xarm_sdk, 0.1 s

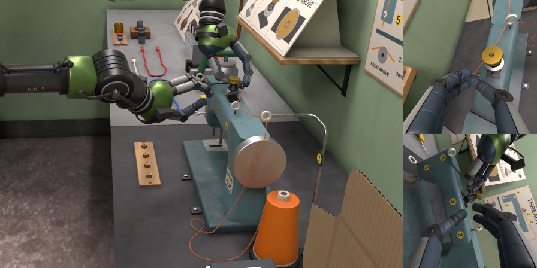R 605 -39 228, 90 43 -7, 17 -18 97, 10, tips 0 -14 146, 12 13 147, -12 13 147. L 713 43 232, 49 -49 -72, -87 -18 -47, 0, tips 0 6 145, 12 -5 147, -12 -5 146. Base. Camera 413 -1010 618, 18 88 -44, 98 -17 5
right.set_servo_cartesian([604.5, -39.0, 227.7, 94.4, -13.6, 114.4])
right.set_gripper_position(67)
right.move_thumb(0.0, -14.1, 145.6)
right.move_index(11.5, 12.7, 146.7)
right.move_middle(-11.5, 13.2, 146.9)
left.set_servo_cartesian([713.3, 43.4, 231.7, -147.2, -30.7, -96.3])
left.set_gripper_position(0)
left.move_thumb(0.0, 6.1, 145.3)
left.move_index(11.5, -4.5, 146.7)
left.move_middle(-11.5, -5.3, 146.2)
base.move(0.0, 0.0, 0.0)

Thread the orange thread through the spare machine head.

right.set_servo_cartesian([611.1, -11.9, 231.4, 91.6, -17.2, 120.1])
right.set_gripper_position(66)
right.move_thumb(0.0, -13.7, 145.3)
right.move_index(11.5, 12.4, 146.6)
right.move_middle(-11.5, 13.0, 147.0)
left.set_servo_cartesian([702.6, 52.1, 230.8, -147.2, -30.7, -96.3])
left.move_thumb(0.0, 4.5, 144.8)
left.move_index(11.5, -2.6, 146.0)
left.move_middle(-11.5, -4.9, 146.6)
base.move(-0.1, -0.1, 0.0)
